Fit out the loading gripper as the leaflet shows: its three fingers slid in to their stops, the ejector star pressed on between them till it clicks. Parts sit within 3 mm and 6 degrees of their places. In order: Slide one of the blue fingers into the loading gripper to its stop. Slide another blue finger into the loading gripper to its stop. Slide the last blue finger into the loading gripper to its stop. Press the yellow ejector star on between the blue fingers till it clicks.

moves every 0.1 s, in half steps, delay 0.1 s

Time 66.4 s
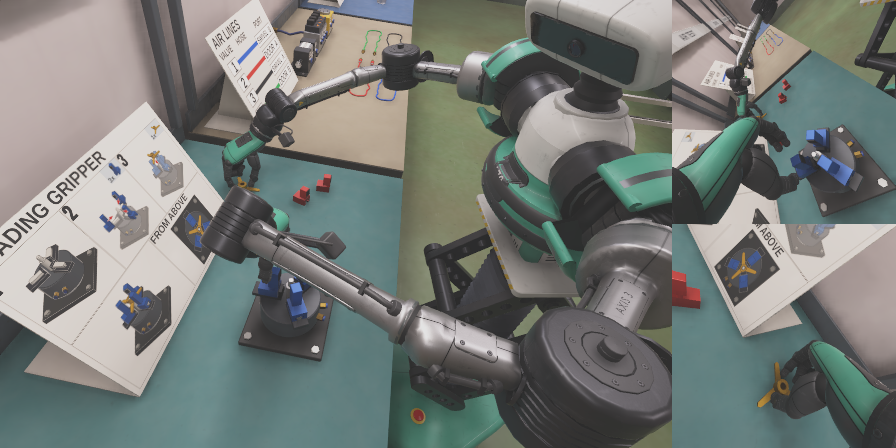C544 R454654436500600500409500459014t515526625i515567626m506543574r490540566l478539560e546592489 L484619346495600504491504400041t515481624i524425625m506425625r490459564l479461558e552569281

Rt500507500i501494500 L505484436496476495500r500501501l500500501
Rt499506500i500498500 L505484421495472493500
Rt500504499i501495499l501500499 L505494414496470495500e543494468
R500500500500502500500t501507497i501493497m500500497r500500497l501500497 L507506414497468497500
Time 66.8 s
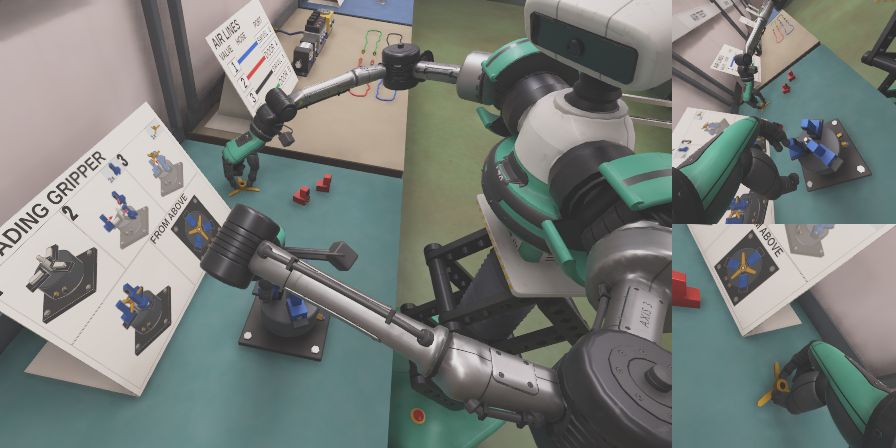C544 R454654436500600500409500459007t515530625i515562626m506543574r490540566l478539560e547592490 L485616333498600501507501400041t515481624i524425625m506425625r490460566l479461560e559568275

L507516420499470498500
Rt501509498i501491498m500500497r500500497l500500497 L506524429499474498500
Ri501492499m500500497r500500497l500500498 L505522442500478500500
R499496498m500500497l500500498 L503518458500484500500
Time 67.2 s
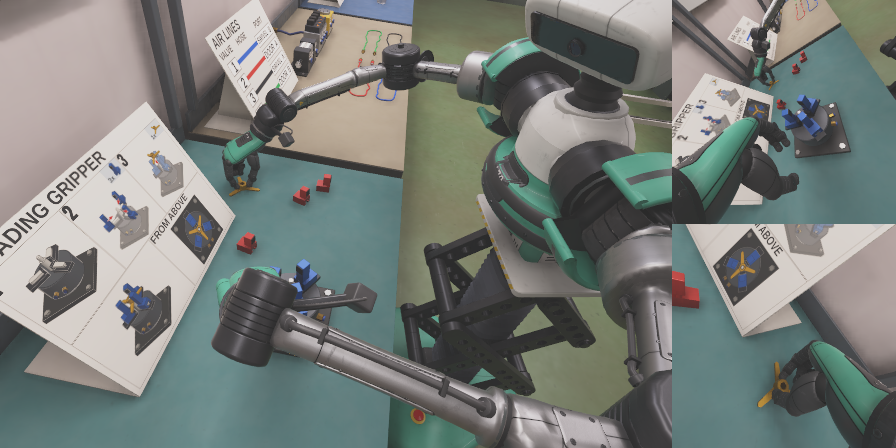C544 R454654436500600500408500460006t515531624i516561625m506544571r490540563l479539557e547592490 L486619316500600500529500404041t515481624i524425625m506425625r490460566l479461560e569570269

R502476495 L502510478498492501500
R507456484m500500497r500501498l500501498
R518444459
R528442435
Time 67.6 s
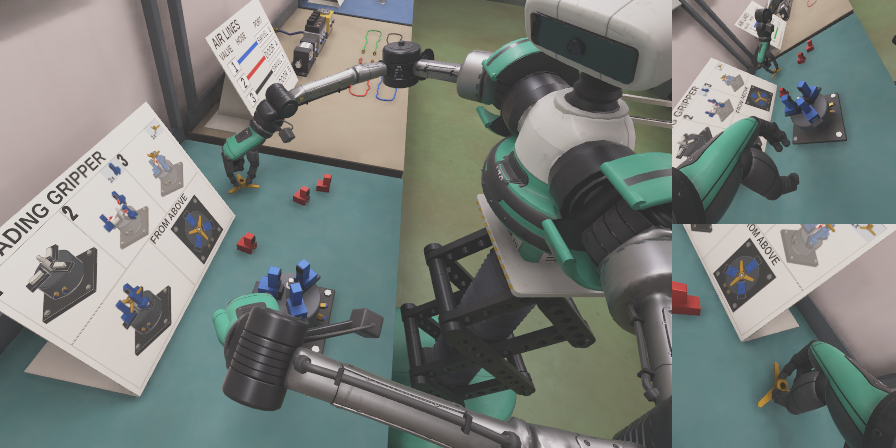C544 R454650435500600500408500460006t515531625i516561626m506544568r490540560l479540555e547590490 L486622310500600500536500407041t515481624i524425625m506425625r490460566l479461560e572571267

R534440422
R533440420500502500500
R534440422
R534440422
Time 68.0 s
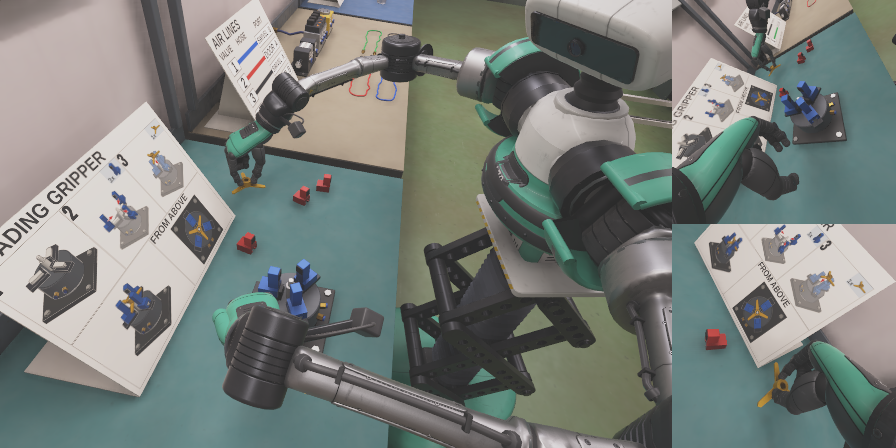C544 R461637419500600500408500461006t515531625i516561626m506544566r490541559l479540554e544586488 L487622310500600500536500407041t515481624i524425625m506425625r490460566l479461560e572571267

R536440421
R535440420
R535440420499502498500
R535440420
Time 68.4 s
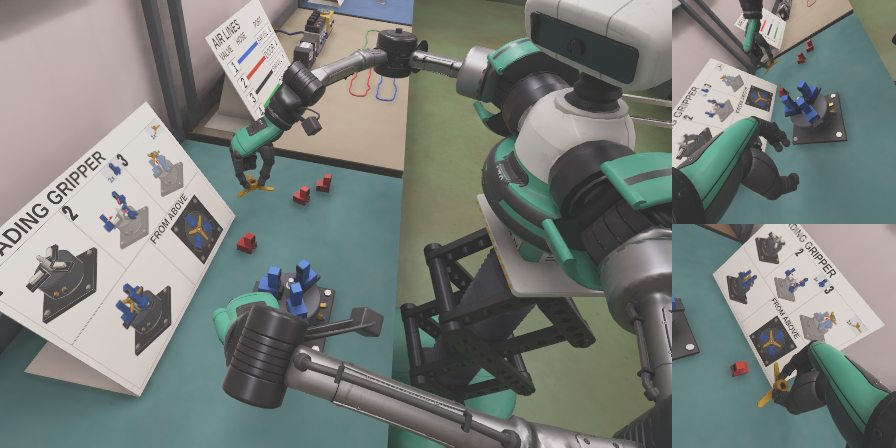C544 R468624403499600500408499461006t515531625i516561626m506544566r490541559l479540554e539581482 L487622310500600500536500407041t515481624i524425625m506425625r490460566l479461560e572571267

R535444420
R536452417
R538468412
R541484407
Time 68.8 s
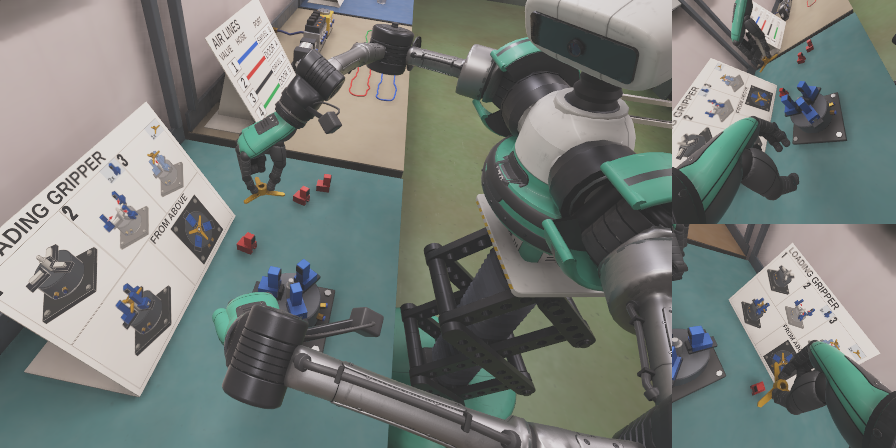C544 R475612385500600500407500462006t515531625i516561626m506544566r490541559l479540554e534576471 L487622310500600500536500407041t515481624i524425625m506425625r490460566l479461560e572571267

R541498407500502500500
R543508406
R541512407
R540512409
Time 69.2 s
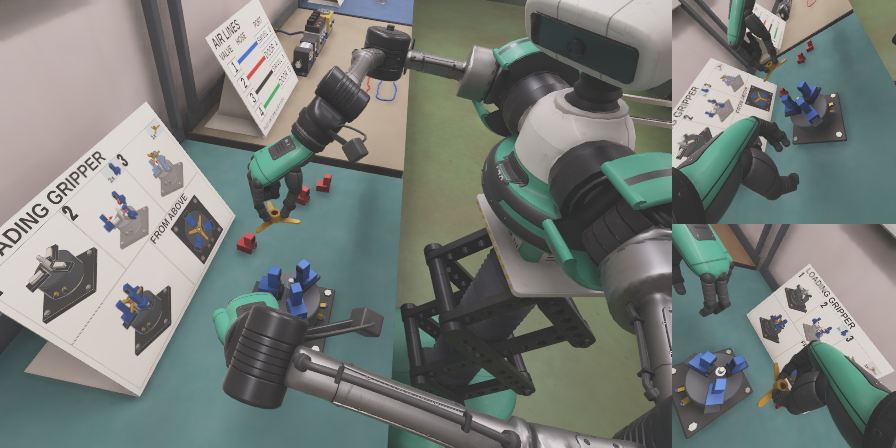C544 R484611365500600500407500463006t515531625i516561626m506544566r490541559l479540554e530573455 L486622310500600500536500407041t515481624i524425625m506425625r490460566l479461560e572571267

R534512422
R527516438500502500500
R517522466
R506524489
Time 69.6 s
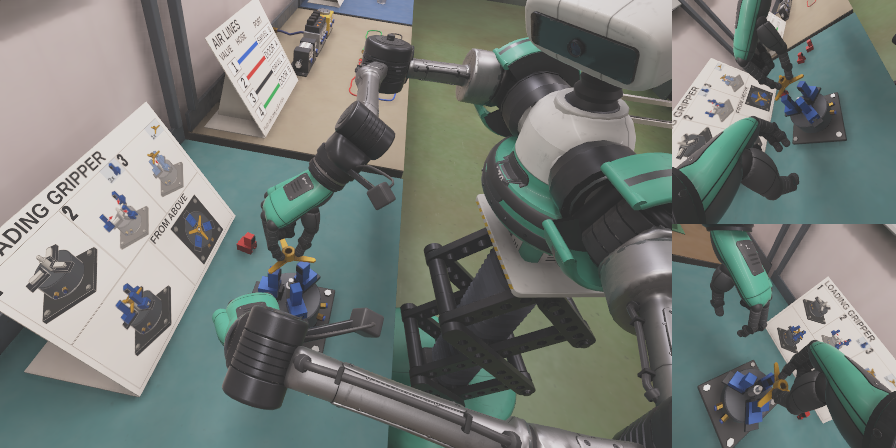C544 R491614347500600500407500464006t515531625i516561626m506544566r490541559l479540554e529573440 L487622310500600500536500407041t515481624i524425625m506425625r490460566l479461560e572571267

R500518500
R500508500
hold
hold
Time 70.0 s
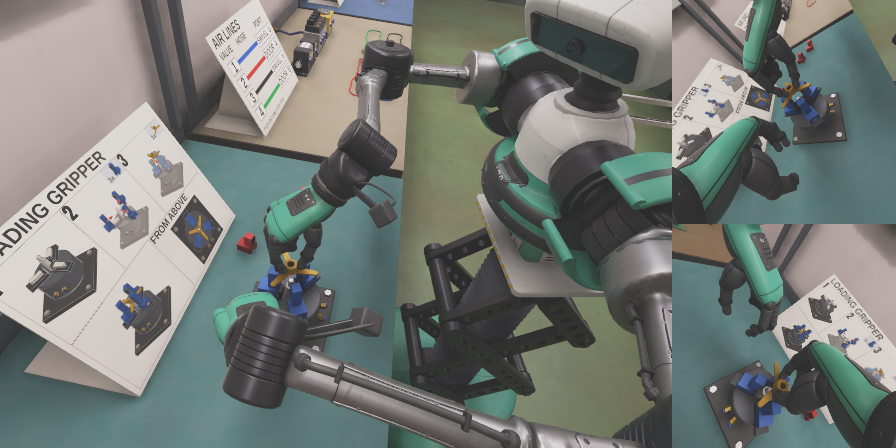C544 R492618346500600500407500464006t515531625i516561626m506544566r490541559l479540554e529575439 L486622310500600500536500407041t515481624i524425625m506425625r490460566l479461560e572571267

hold
Rt502508498r500501500
R501500502
R503500501496500501500
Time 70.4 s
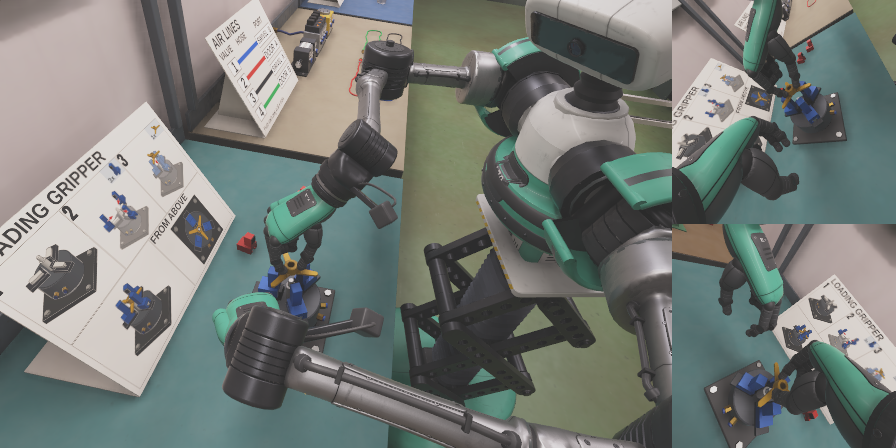C544 R492618346500600500407500464006t516531625i516561626m506544566r490541559l479540554e529575439 L487622310500600500536500407041t515481624i524425625m506425625r490460566l479461560e572571267

R503502501497502503500
R502506499
R502510499
R500512500
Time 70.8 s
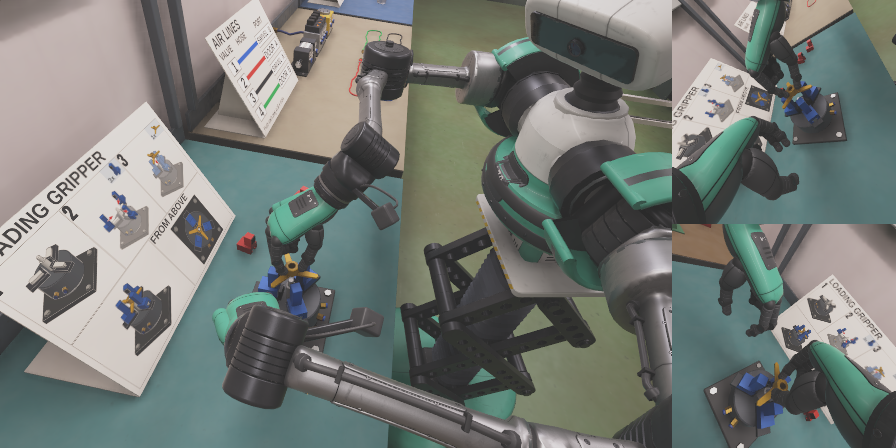C544 R492619346499600499406498465006t516531625i516561626m506544566r490542559l479540554e529575440 L487622310500600500536500407041t515481624i524425625m506425625r490460566l479461560e572571267

R500512500
R500510500498500501500
R501510502
R501510502
